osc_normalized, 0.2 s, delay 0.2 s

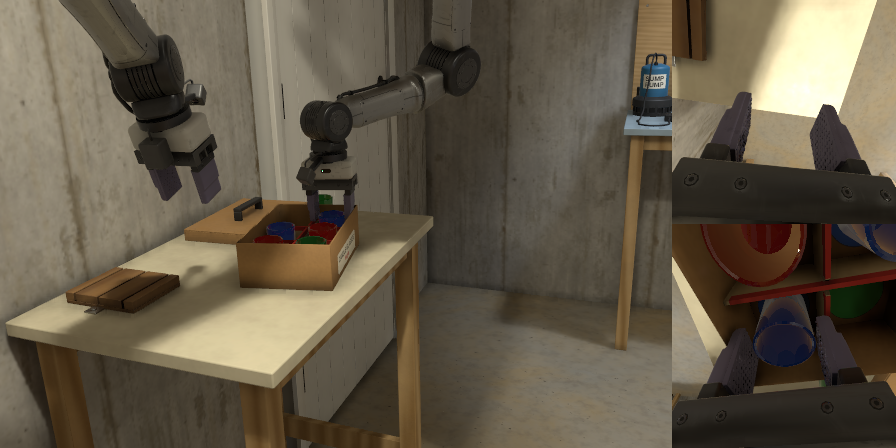R 231 -74 76, -1 1 -100, 97 23 -1, 55. L 258 297 214, 1 -31 -95, -100 -3 0, 55. Base. Camera -323 1009 426, 43 -85 -29, -90 -44 -5

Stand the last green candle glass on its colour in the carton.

[0.118, -0.163, 0.069, 0.000, 0.000, 0.000, -0.39, 0.000, 0.000, 0.000, 0.000, 0.000, 0.000, -0.18, 0.000, 0.000, 0.000]
